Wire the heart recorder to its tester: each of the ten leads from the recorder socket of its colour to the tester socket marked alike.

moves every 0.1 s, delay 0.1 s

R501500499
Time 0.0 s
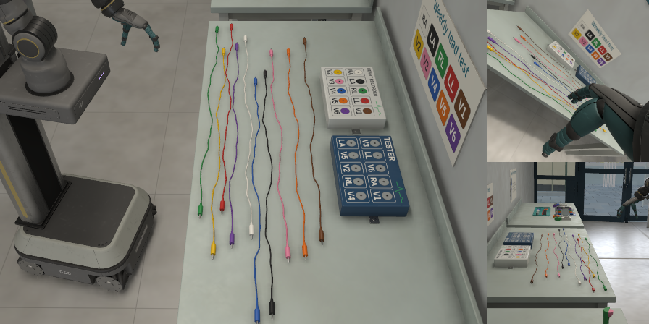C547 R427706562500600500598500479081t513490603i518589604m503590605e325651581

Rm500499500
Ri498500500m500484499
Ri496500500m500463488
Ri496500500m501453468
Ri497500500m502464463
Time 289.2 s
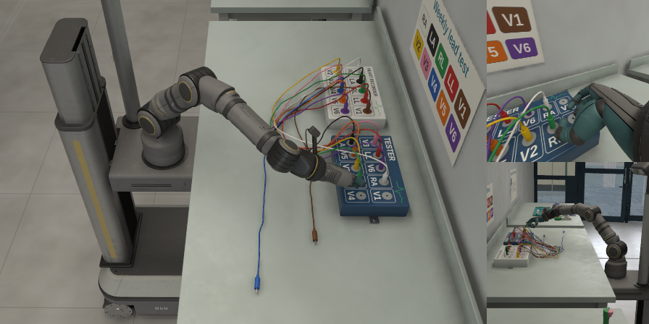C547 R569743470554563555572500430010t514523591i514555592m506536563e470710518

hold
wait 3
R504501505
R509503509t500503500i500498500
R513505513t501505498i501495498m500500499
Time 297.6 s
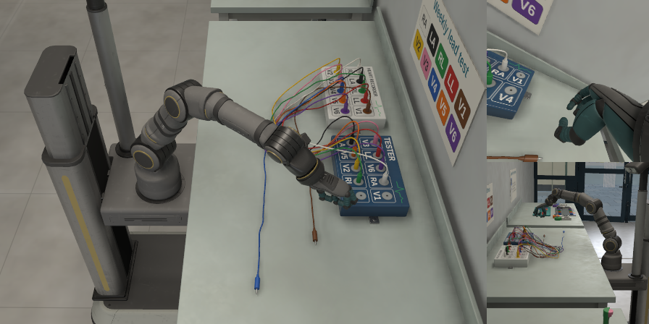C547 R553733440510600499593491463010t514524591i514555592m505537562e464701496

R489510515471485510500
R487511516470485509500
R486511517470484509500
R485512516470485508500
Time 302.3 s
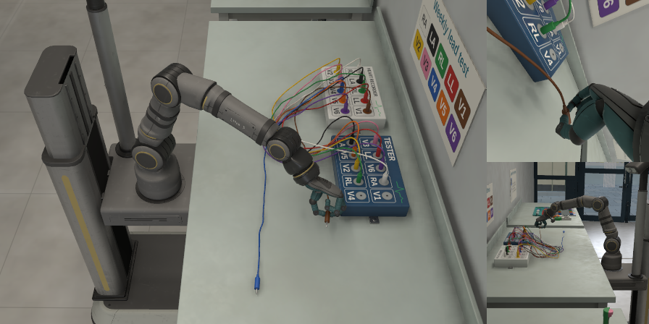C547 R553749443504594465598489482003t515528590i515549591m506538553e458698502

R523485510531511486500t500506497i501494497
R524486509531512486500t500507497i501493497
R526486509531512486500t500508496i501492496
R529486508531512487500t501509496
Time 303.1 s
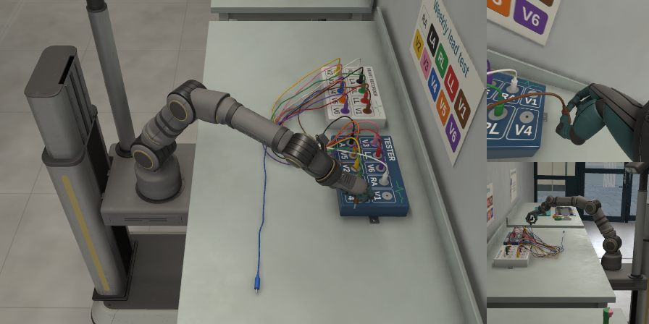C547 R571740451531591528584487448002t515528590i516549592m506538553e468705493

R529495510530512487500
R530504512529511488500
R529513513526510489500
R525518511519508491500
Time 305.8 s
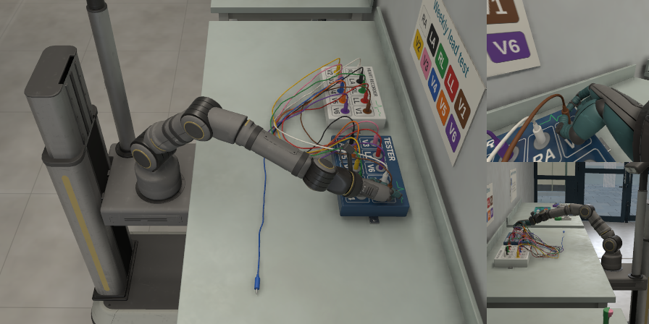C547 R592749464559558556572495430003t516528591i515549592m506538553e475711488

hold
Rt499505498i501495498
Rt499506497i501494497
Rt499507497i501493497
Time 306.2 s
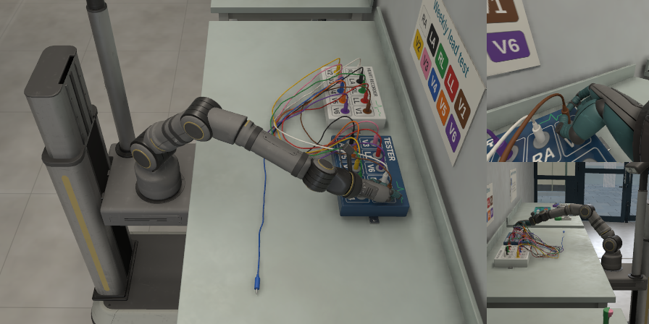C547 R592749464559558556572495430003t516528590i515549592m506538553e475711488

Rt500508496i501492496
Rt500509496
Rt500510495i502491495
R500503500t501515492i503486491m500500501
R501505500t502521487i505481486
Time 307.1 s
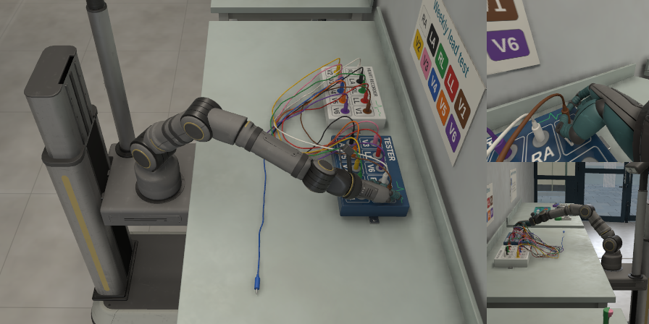C547 R592750464559558556572495430002t516528591i516549592m506538553e475712487

R501504500t500512494i502489494
R501501501t499500500i500499500m500500501
R501499501t500499500i500501500
R501497501t499498500i500502500
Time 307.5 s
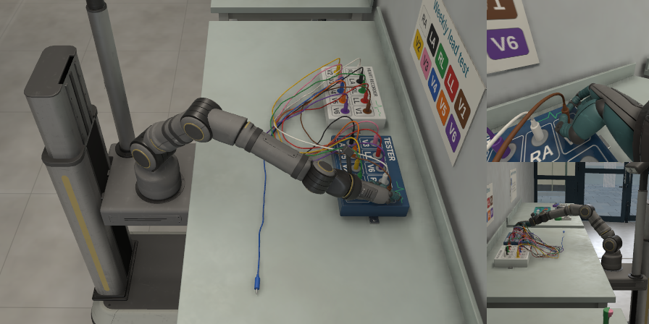C547 R592750464559558556572495430003t517528591i516549592m506538553e475712488

R501493500t500497500i500502500
R500487500i500502500
R500486500t500502500i500498500
Rt499503500i500499500m500499502
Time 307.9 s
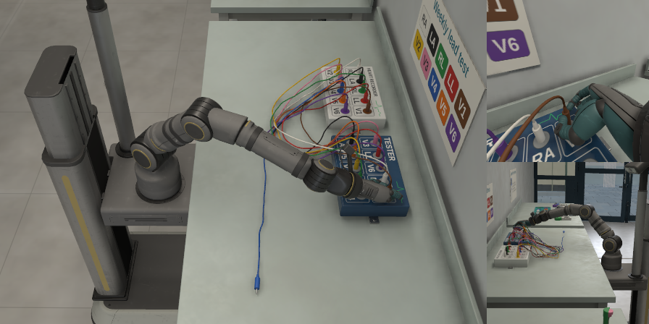C547 R592748464559558557572495430007t516525591i515551592m506538554e475711488

R500496500m500499505
Rt499502500m500499506
Rt499501500m500500505
Rm500500504
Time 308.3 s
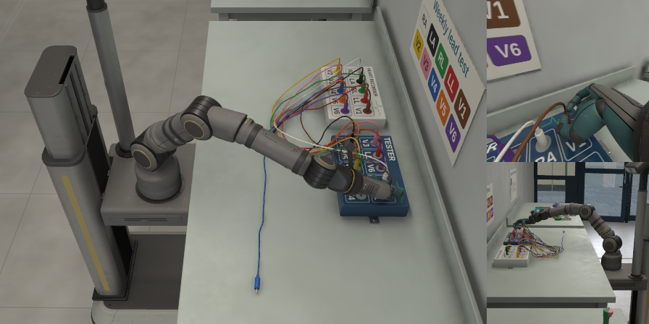C547 R592746464559558557572495430002t515528591i515550592m506537559e475711489

hold
hold
R501501500i500499500m500500501
R501503500t501506497i501494497m499500500
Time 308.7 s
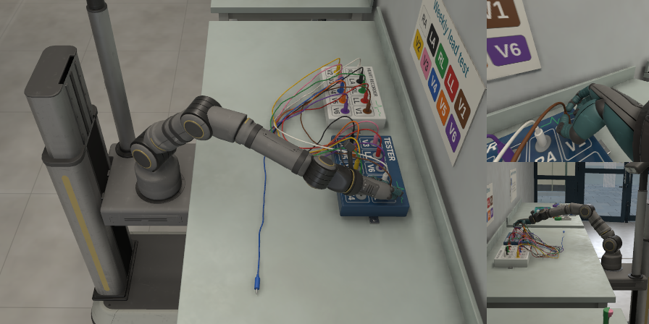C547 R592746464559558557572495430002t515529591i515550592m506537562e475711489

R501504500t501513493i502488493m500500498
R501506500t502518488i503483488m500500497
R501508500t501515492i502487492
R501510501t501514492m500500497
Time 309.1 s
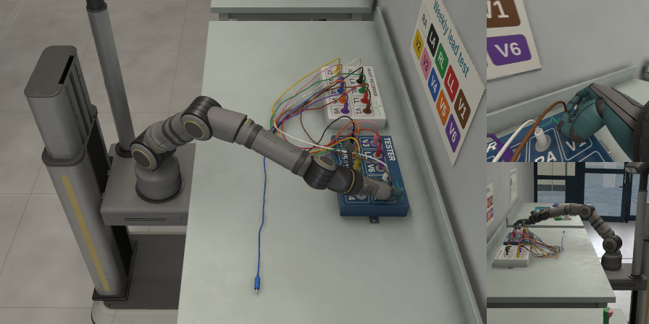C547 R592747464559558556572495430000t516531589i516547591m505537559e475711488

R501512501
R501512500t500510495i501489494m500500497
R501513499t500509496i501490495
Rm500500497
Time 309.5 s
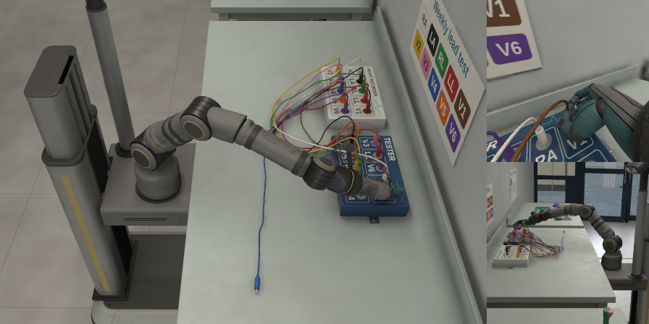C547 R592748465559558556572494430000t517534588i517546590m505537556e475711488

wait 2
Ri501491496m500501498
R501509499t500508497
hold
Rt499507497i500492496
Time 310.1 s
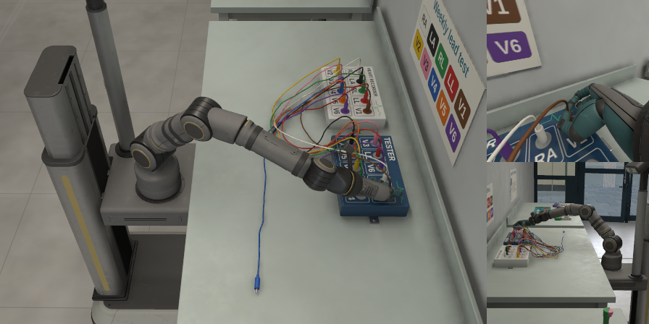C547 R592749465559558556572494430000t517533588i517546590m505538553e475712488

R501506499t499506498i500493497m500500501
R500501499t499500500i500499500m500499504
R499500499t499493502i499507501m500499507
R500499499t498490503i498509502m500501506
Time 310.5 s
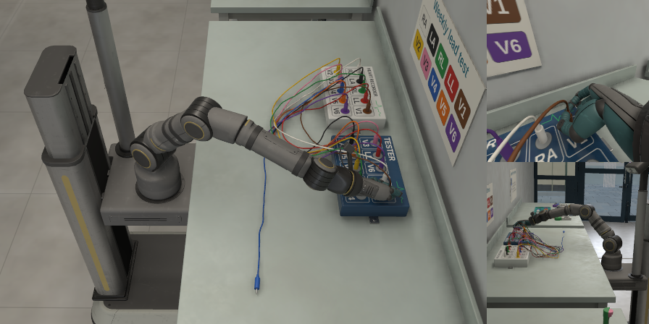C547 R592748465559558556572495431000t516530589i516549590m505537558e475711488

R497495496t498490503i498509502m500500505
R491487490t499494501i499505501m500500504
R482478482499500500500t500499499i500501500
R473472475497499501500
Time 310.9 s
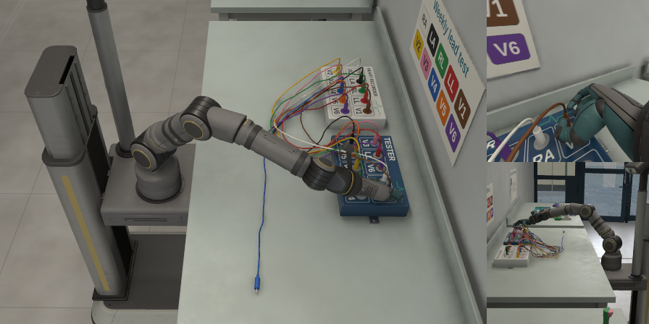C547 R590745462559558556572495430011t515523591i514556592m505537562e474710488

R465472471492497504500
R457477469485495507500
R453484470478494511500
R452492474473494514500
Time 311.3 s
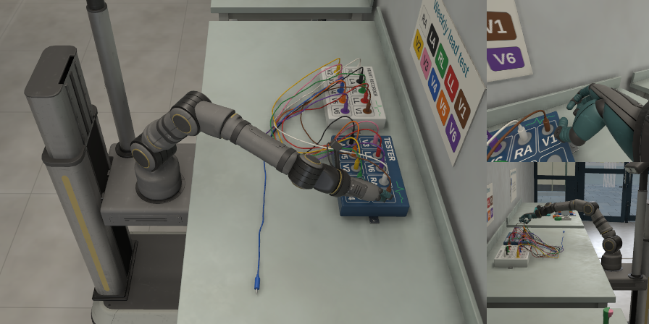C547 R578738453553568550575490434010t515523590i515555592m505537563e467706489

R455496478470495516500
R457499482468496517500
R459499483468497518500
R459499484468497518500
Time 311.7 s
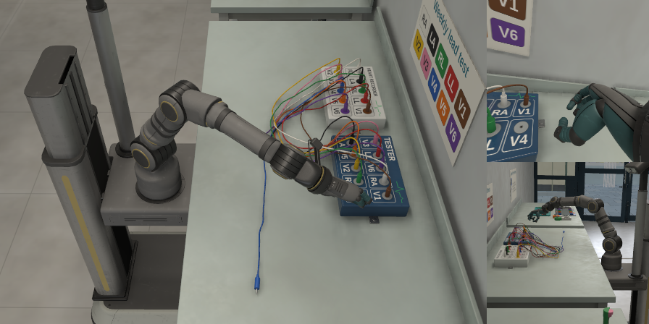C547 R561738444535591521581482444010t515523590i515555592m505537563e461700494

R459500483469497518500
R459500482470496518500
R458501481471495518500
R457501479473493518500
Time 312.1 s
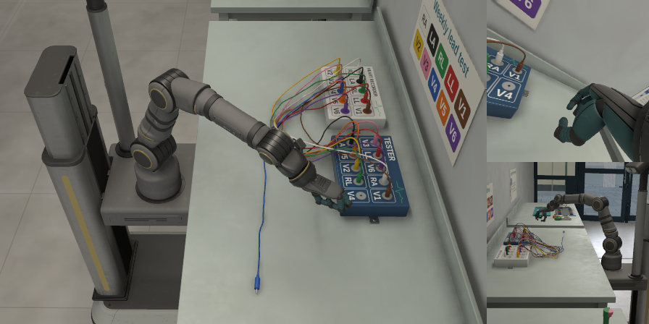C547 R549738438518598494586481453010t515523590i515555592m505537563e455697499

R456502477475492517500
R456503476477491516500
R456503474479489515500
R455503473480488514500
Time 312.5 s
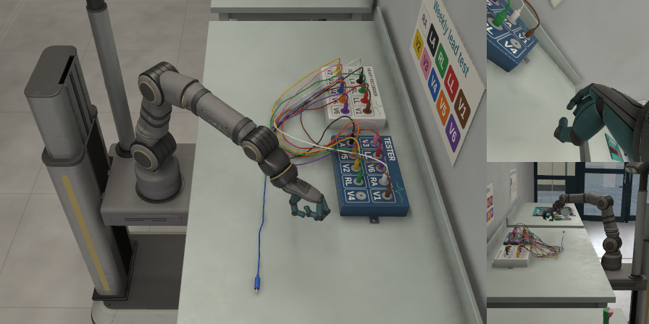C547 R532739429502594465594486468010t515523590i515555592m505537563e448695502

R455504472482487513500
R455505471482487512500
R456508471482487511500
R457513470482488510500
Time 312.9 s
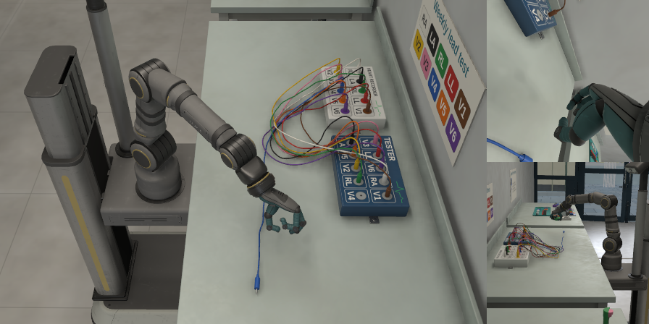C547 R519740420497586449598493483010t515523590i515555592m505537563e443694504

R463521472484490509500
R472531475487493507500
R483535480491496505500
R491533485
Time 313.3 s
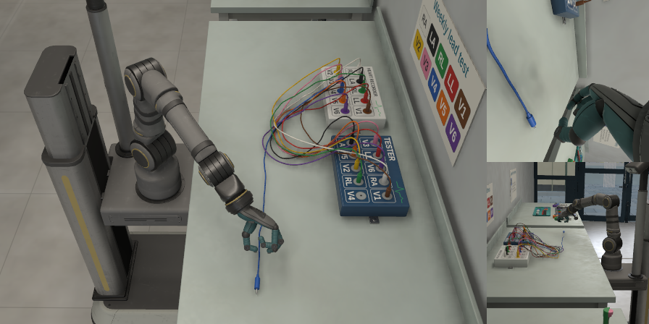C547 R509748411496577436600499493010t515523590i515555592m505537563e441694504

R496525490
R499517494
R500510497
hold
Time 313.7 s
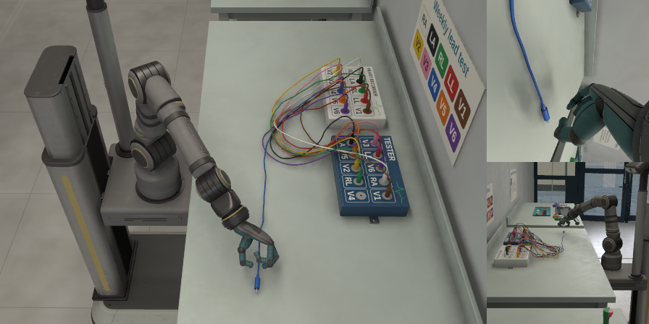C547 R508755408496575435600500493010t515523590i515555592m505537563e444694502

hold
hold
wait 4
R501509497i500499500
R501517494t500504499i500496498m500500499
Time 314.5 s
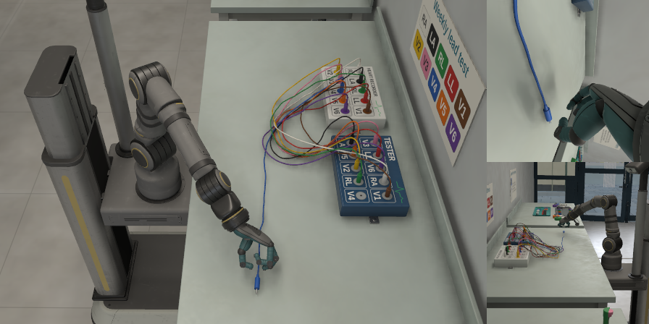C547 R508755408496575435600500493010t515524590i515555592m505537563e444694501

R500523493t500501500i500499500m500499500
R500523493t500504499i501496499m500500498
R500520495t500499500i500500501m500500501
R500518496t500503499i500497499m500500499
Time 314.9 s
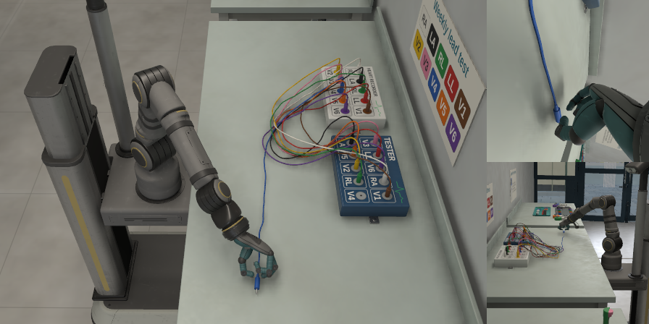C547 R508763406496575435600500493006t515526589i515552591m505536562e446695498

R500512498t500502501i500497501m500500501
R501508499t500503501i500496501
R501503500t500502501i501496501
Rt500500499i500499499
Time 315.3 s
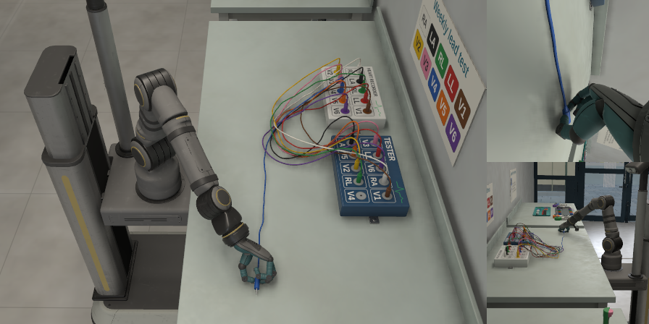C547 R508765406496575434600500493003t515528590i515550592m505536562e447696497

Rt501504498i501496497m500500498
Rt501507496i501493495m500500497
hold
Rt501508497i501492497m500500497
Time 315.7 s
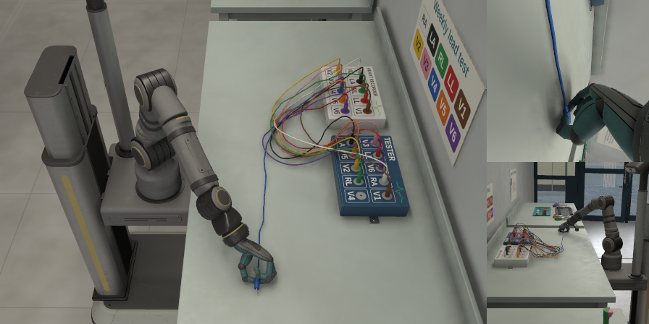C547 R508766406496575434600500493002t515528589i515549591m506537560e447696497

Rm500500497
hold
R501495500m500500497
R501483500
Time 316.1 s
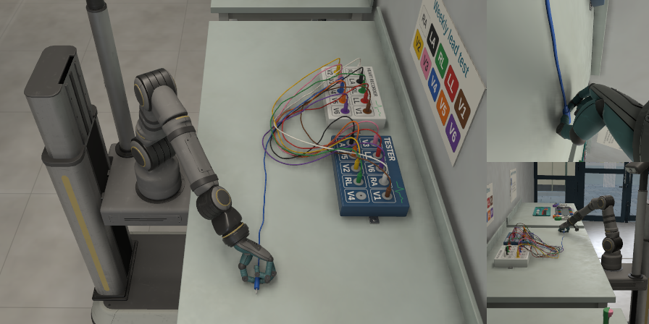C547 R508766406496576435600500493002t515528590i515549591m506537556e447696497

R505470502503500500500
R510461507506501498500t501505498i501494497m500500498
R519461515513504496500t501503499i501497498
R529467523521506493500m500501498
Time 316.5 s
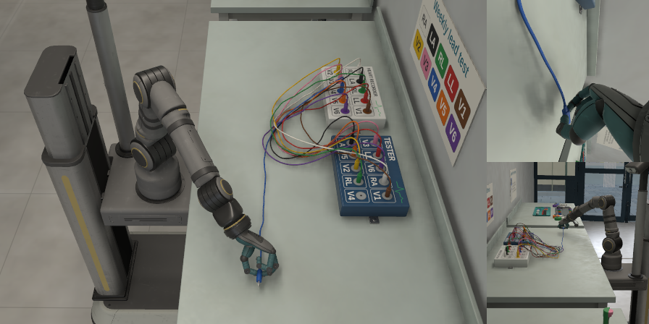C547 R511755408497579439600498492002t515528590i515549591m506537554e446695499

R538474530528508491500
R543480534532509489500t500504498i500496498m500501500
R545483536533509488500t500505498i500495498
R545484536533509488500t500506498i501494498
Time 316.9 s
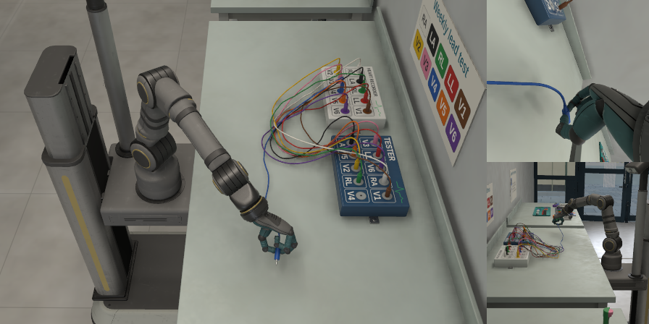C547 R525748420503596471598491480003t515528590i515549591m506538553e450696498

R545485535533509488500t500507497i501493497m500500499
R545485535533508488500t501508496i502492496
R546486536532508488500t501509496
R546486536532508488500i502491495
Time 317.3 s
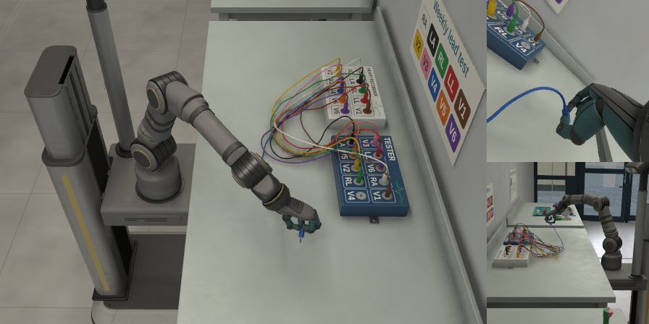C547 R538744431512599502594489469002t515528590i516549592m506538552e456698496

R546486536532509489500t501510496
R546487535532509489500
R545489535532509489500
R545491534532509488500
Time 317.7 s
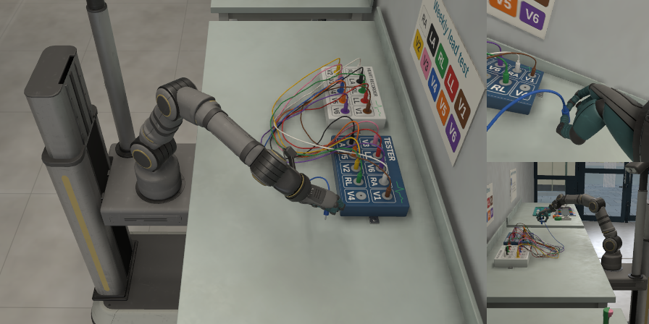C547 R553739444526590534589491456002t515529590i517549592m506538552e462701493

R542498533530508489500
R539507528527507490500
R532515522522506492500
R525519516517505494500
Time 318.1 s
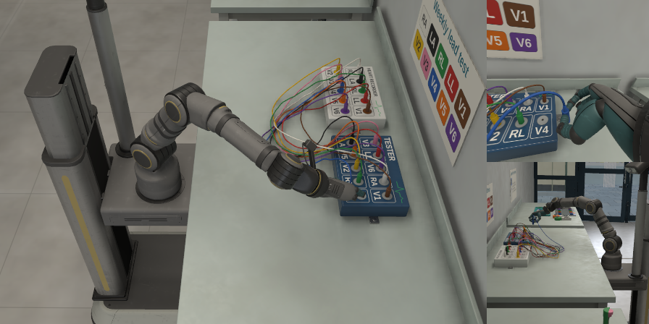C547 R566739455538572558585497447002t515529590i517549592m506538552e466704491

R517518510512504496500t501506497i500493496
R511513506507502497500t501504498i499495498
R506508503504501498500
R503504502m500500501
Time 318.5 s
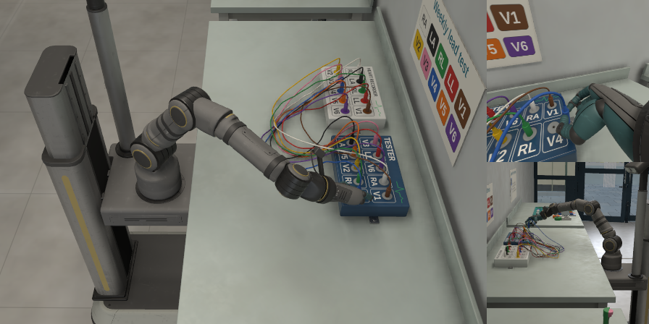C547 R571744458543564564583500444002t515528590i515549592m506538552e468706490

hold
hold
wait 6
R505501507499500498500
R510502514498500497500
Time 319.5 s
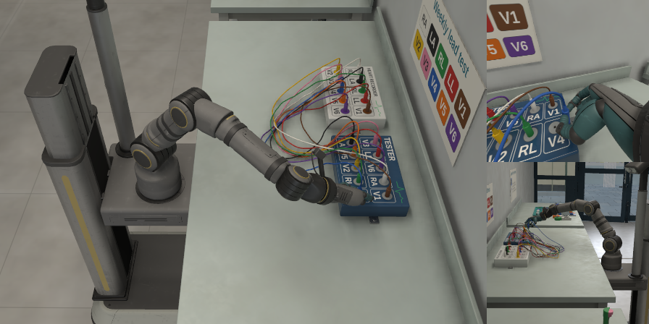C547 R571744458543563564583500444002t515528590i515549592m506538553e468706490

R512504519497500496500
R511505517497500497500
R507506512
R504506506
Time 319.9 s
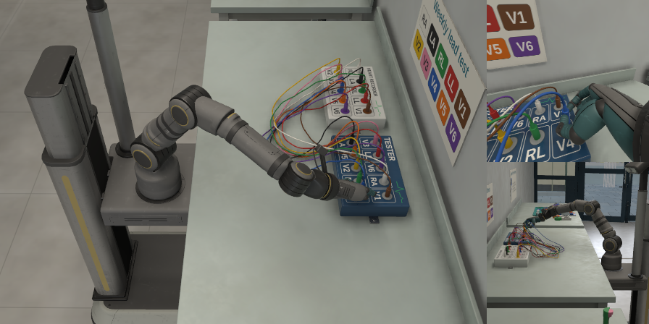C547 R575746463546563562583495444002t515528590i515549592m506538553e468705492

R502505502500500499500
R501505500
R500506499
R500506500
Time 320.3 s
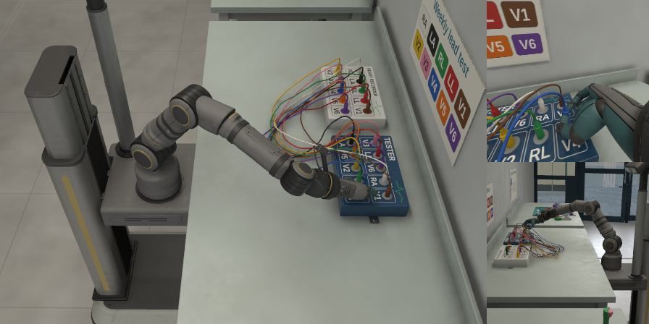C547 R575747464546563562583494444002t515528590i515549592m506538553e469705492

R500505500
R500504500
R500503500
Rt500505498i501495497
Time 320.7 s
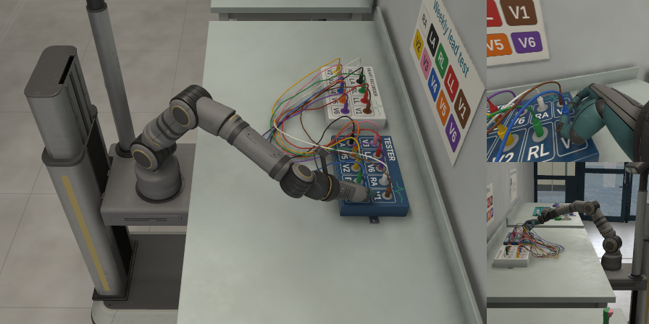C547 R575749464546563562583494444002t516528590i515549592m506538553e469705492

Rt500506497i501494496
Rt500507497i501493496
Rt500508496i502492496
Rt500509496m500500499
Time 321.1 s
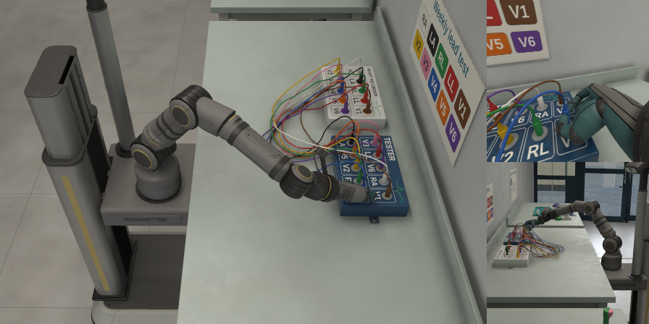C547 R575749464546563562583494444002t516528590i515549592m506538553e469705492

Rt500510495i502491495
hold
hold
hold
R501503500t501515492i502486491m500500501
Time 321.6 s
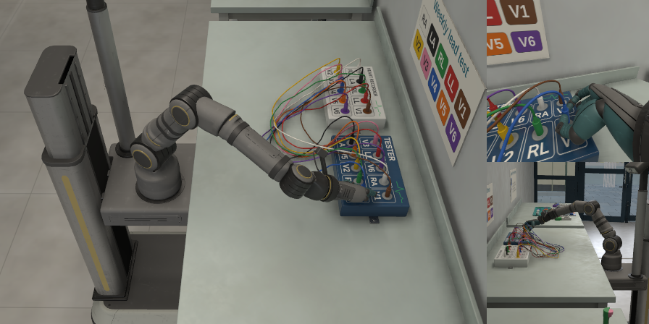C547 R575749464546563562583494444002t516528590i516549592m506538552e469705492

R501505500t502521486i504480485
R501507500t502522486e503501502
R500508500
R500506500
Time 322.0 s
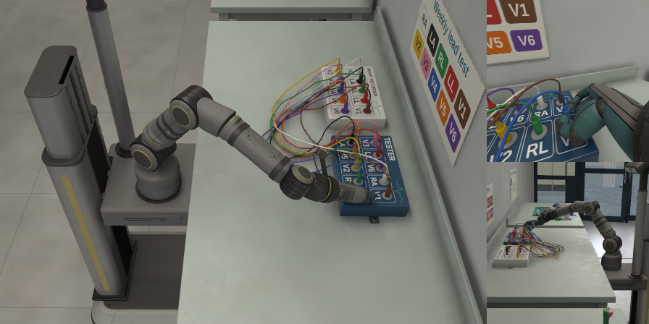C547 R575750464547563562583494444002t517528591i515549592m506538553e469705492

Rt501518489i504484489
R501503501t500506497i501494497
R501500501t499499500i500500501
R501498501t499498500i500501500
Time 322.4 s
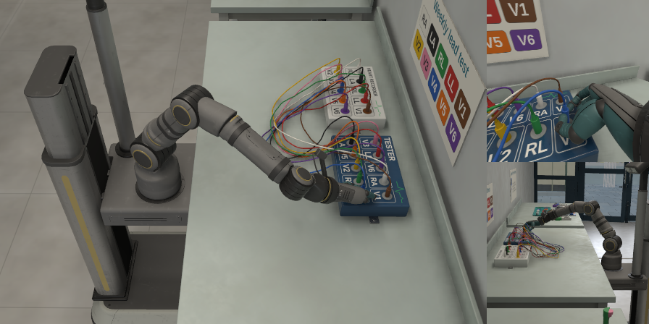C547 R575751464546563562583494444003t517528591i515549592m506538553e469705492

R501495500t499497500i500502500
R501489500t500497500i500503500
R501485500t500501500i500499500
R501487500i500499500
